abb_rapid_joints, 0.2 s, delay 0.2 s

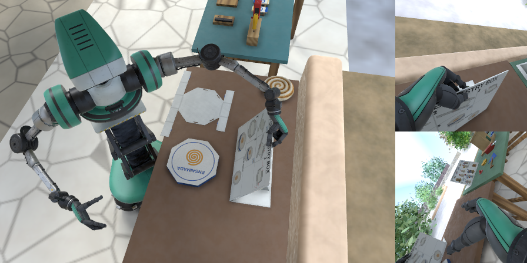R joints -19 52 6 112 -20 20 169, 479 -252 159, 35 93 11, 93 -33 -16, 96, tips 15 -12 123, 21 106 124, 4 106 125, -13 107 122, -28 104 102. L joints -55 111 51 56 138 -50 34, 618 519 249, 29 -73 -62, -73 -59 35, 0, tips 17 -36 124, 25 -50 124, 3 -45 121, -10 -42 60, -21 -40 53. Torso joints 237. Base. Camera 1043 -25 1405, -48 22 -85, 49 87 -5
T_ROB_R: MoveAbsJ [-19.5,52.3,6.1,112.5,-19.6,20.2,168.6], vmax, fine, tool0;
T_ROB_R: g_MoveTo 96.0;
T_ROB_R: Set_thumb [15.0,-12.0,123.1];
T_ROB_R: Set_index [21.1,105.7,124.2];
T_ROB_R: Set_middle [4.0,106.3,125.3];
T_ROB_R: Set_ring [-12.5,106.7,121.6];
T_ROB_R: Set_little [-28.1,104.4,102.2];
T_ROB_L: MoveAbsJ [-54.6,111.3,50.7,56.4,138.0,-50.0,33.9], vmax, fine, tool0;
T_ROB_L: g_MoveTo 0.0;
T_ROB_L: Set_thumb [16.8,-35.8,123.6];
T_ROB_L: Set_index [24.6,-50.1,124.5];
T_ROB_L: Set_middle [3.2,-45.2,121.0];
T_ROB_L: Set_ring [-10.0,-42.1,60.0];
T_ROB_L: Set_little [-21.2,-40.3,53.3];
Set_torso [237.4];
Set_base [0.0,0.0,0.0];

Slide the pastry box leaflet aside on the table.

T_ROB_R: MoveAbsJ [-19.6,52.3,6.2,112.6,-19.6,20.3,168.6], vmax, fine, tool0;
T_ROB_L: MoveAbsJ [-59.8,118.3,52.4,48.5,142.5,-49.7,32.6], vmax, fine, tool0;
T_ROB_L: Set_thumb [17.6,-67.2,108.5];
T_ROB_L: Set_index [19.2,-34.3,116.2];
T_ROB_L: Set_middle [5.1,-38.4,116.2];
T_ROB_L: Set_ring [-10.0,-43.1,56.7];
T_ROB_L: Set_little [-21.1,-41.1,51.8];
Set_base [0.1,0.0,0.0];
